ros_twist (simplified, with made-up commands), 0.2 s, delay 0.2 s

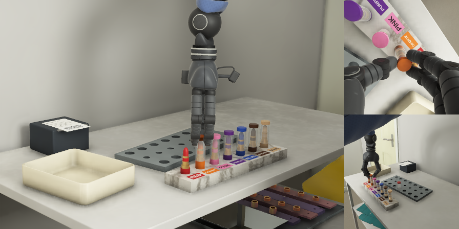R 636 100 107, -4 9 -99, -50 86 10, 13, tips 0 -18 176, 15 17 178, -15 18 177. Camera 67 1276 472, 47 -85 -24, -87 -49 2

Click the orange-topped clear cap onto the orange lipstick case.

twist: {linear: {x: -0.006, y: 0.001, z: -0.021}, angular: {x: 0.00, y: 0.00, z: 0.00}}
gripper: {position: 0.022}
thumb: {thumb_x: 0.000, thumb_y: -0.008, thumb_z: 0.001}
index: {index_x: 0.000, index_y: 0.016, index_z: -0.001}
middle: {middle_x: 0.000, middle_y: 0.015, middle_z: -0.001}
